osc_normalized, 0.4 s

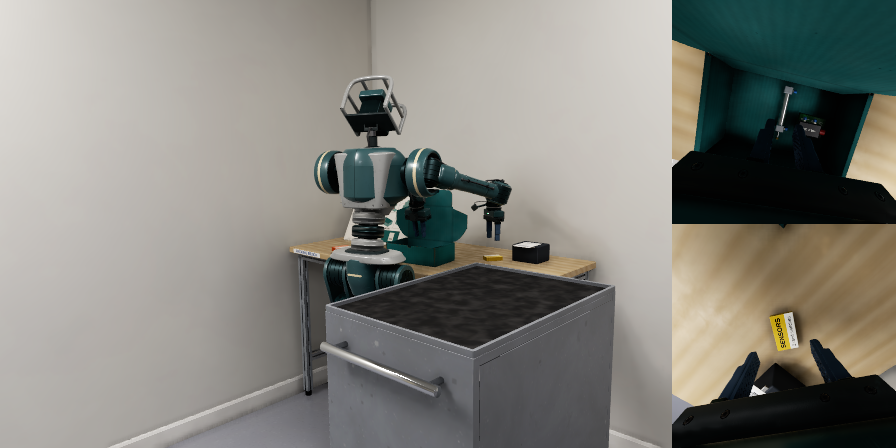R 565 -286 107, 0 0 -100, 71 70 0, 70. L 410 -5 122, 21 -1 -98, -10 -100 -1, 26. Base. Camera -1762 -1129 533, 80 59 -14, 59 -81 -3

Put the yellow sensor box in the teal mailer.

[0.013, 0.006, -0.428, 0.000, 0.001, -0.015, -0.28, 0.000, 0.000, 0.000, 0.000, 0.000, 0.000, 0.53, 0.000, 0.000, 0.000]
